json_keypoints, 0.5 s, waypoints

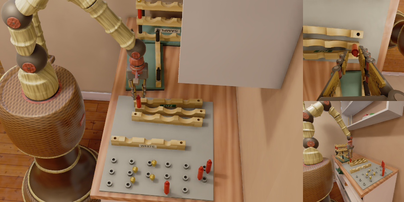R 468 88 140, 1 0 -100, -98 -21 -1, 28. Base. Camera 780 -1079 1484, -14 64 -76, 98 21 -1
{"arm": {"points": [466.9, 87.7, 260.2, 491.7, 93.3, 140.5, 445.1, 83.2, 139.9]}, "base": [0.0, 0.0, 0.000]}

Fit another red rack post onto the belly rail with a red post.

{"arm": {"points": [520.5, 48.1, 307.7, 544.2, 53.5, 187.8, 498.4, 43.7, 187.5]}, "base": [0.0, -0.6, 0.000]}
